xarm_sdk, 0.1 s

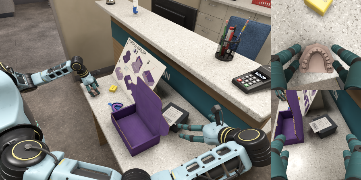R 570 -400 243, 27 74 -62, 94 -34 0, 112, tips 19 -66 131, 19 66 131, -19 66 131, -19 -66 131. L 488 262 25, 29 -13 -95, -42 -91 0, 58, tips 19 37 131, 19 -37 131, -19 -42 131, -19 42 131. Base. Camera 153 -554 746, 48 59 -65, 77 -64 0
right.set_servo_cartesian([570.5, -400.3, 242.7, -179.8, -52.0, 69.8])
right.set_gripper_position(850)
right.move_thumb(18.6, -65.9, 131.2)
right.move_index(18.6, 65.8, 131.2)
right.move_middle(-18.6, 65.8, 131.2)
right.move_ring(-18.6, -65.7, 131.2)
left.set_servo_cartesian([488.2, 262.5, 25.2, -179.9, -18.2, -24.6])
left.set_gripper_position(440)
left.move_thumb(18.6, 37.5, 130.9)
left.move_index(18.6, -36.6, 130.9)
left.move_middle(-18.6, -41.7, 131.1)
left.move_ring(-18.6, 41.6, 131.0)
base.move(0.0, 0.0, 0.0)

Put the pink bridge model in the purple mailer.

right.set_servo_cartesian([570.6, -400.3, 242.7, -179.8, -52.0, 69.8])
right.move_index(18.6, 65.7, 131.2)
right.move_middle(-18.6, 65.7, 131.2)
left.set_servo_cartesian([487.8, 262.4, 30.8, -179.8, -18.3, -24.7])
left.set_gripper_position(454)
left.move_thumb(18.6, 38.5, 130.9)
left.move_index(18.6, -38.6, 130.9)
left.move_middle(-18.6, -30.6, 131.0)
left.move_ring(-18.6, 29.1, 130.1)
